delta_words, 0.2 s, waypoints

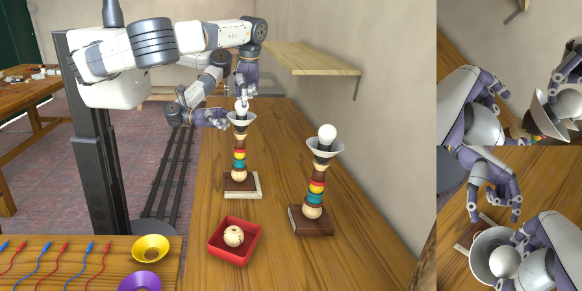R 78 284 851, 1 87 -50, -4 50 87, 25, tips 13 18 124, 15 72 125, 7 45 63, -10 43 56, -22 42 51. L 39 355 903, 60 0 -80, -80 0 -60, 40, tips 15 -9 124, 15 -85 125, 7 -43 74, -10 -40 66, -21 -39 59. Base. Camera 588, 0 45 89, 100 -1 0

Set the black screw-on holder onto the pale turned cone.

R up 1 near 2 cw 56 close 15t503516497i502486497m500500500r500500500l501498501 L right 0 tipaway 0 close 1t500500500i500500500m500500500r500499499l500500499 B500501500
